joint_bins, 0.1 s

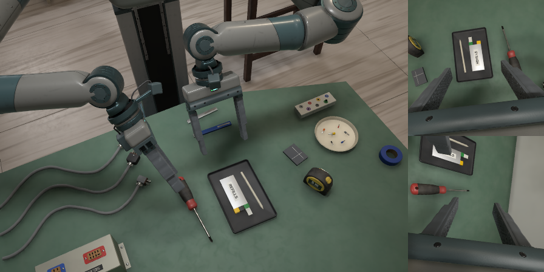R joints 81 42 -87 117 -127 63 -16, 669 -100 203, 54 32 -78, 82 3 57, 70. L joints 75 23 -83 119 -130 100 94, 597 46 174, 48 3 -88, 6 -100 0, 99. Torso joints 751. Camera 1068 -125 963, -53 14 -83, 31 95 -5

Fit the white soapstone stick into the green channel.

done
